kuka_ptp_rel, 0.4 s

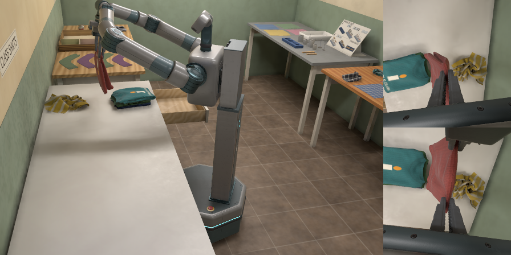R joints 109 9 -79 56 98 -100 -76, 736 -14 1136, 14 15 -98, 79 59 20, 8. L joints 119 19 -94 82 104 -99 9, 658 90 1137, 18 9 -98, 78 59 20, 7. Torso joints 606. Base. Camera -360 1911 1805, 21 -85 -49, -96 -26 4

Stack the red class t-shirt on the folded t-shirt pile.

R: PTP_REL {A1 -3.59, A2 1.12, A3 -0.41, A4 4.01, A5 -2.91, A6 4.48, A7 2.34}
R: GRIP(6.8)
L: PTP_REL {A1 -2.77, A2 1.24, A3 -1.83, A4 3.51, A5 -4.01, A6 3.19, A7 1.70}
L: GRIP(6.1)
